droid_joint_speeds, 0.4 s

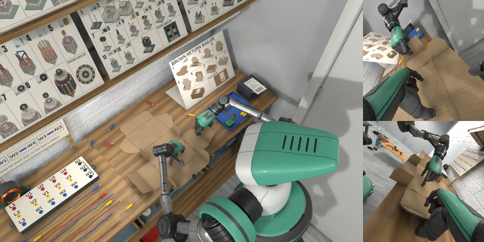R joints 41 44 -33 83 95 -74 -69, 515 -197 32, 3 17 -98, 15 97 18, 17, tips 17 24 107, 17 69 107, 6 44 74, -10 41 66, -21 39 60. L joints 42 16 -39 87 57 -75 -46, 508 -3 17, 8 0 -100, -14 99 -1, 54, tips 15 0 124, 15 -93 126, 6 -43 74, -10 -40 66, -21 -39 60. Torso joints 235. Base. Camera -110 576 1410, 44 -43 -79, -69 -73 1

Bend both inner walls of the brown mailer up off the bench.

[0.23, -0.09, -0.07, 0.28, -0.15, -0.09, 0.50, 0.83, -0.002, 0.002, 0.000, 0.000, 0.000, 0.000, 0.000, 0.000, 0.000, 0.000, 0.000, 0.000, 0.000, 0.000, 0.000, -0.01, -0.01, -0.01, -0.04, 0.00, 0.03, -0.03, 0.44, 0.000, 0.000, 0.000, -0.003, 0.001, -0.002, 0.000, 0.000, 0.000, 0.000, 0.000, 0.000, 0.000, 0.000, 0.000, -0.001, 0.000, 0.000, 0.000]
